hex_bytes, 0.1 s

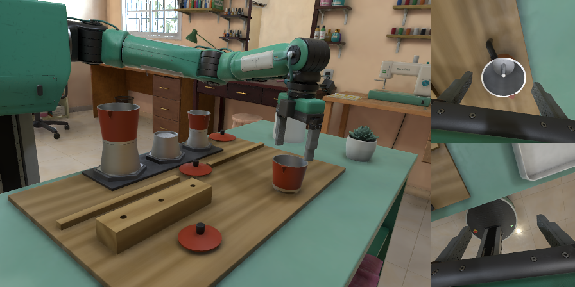R -521 70 498, 0 100 -1, -74 0 -67, 110. L 196 219 681, -1 100 0, 40 0 -91, 100. Base. Camera 337, 2 31 95, 100 -6 0

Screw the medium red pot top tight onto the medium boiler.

8008008008008008000007D781285E800800800177800800800
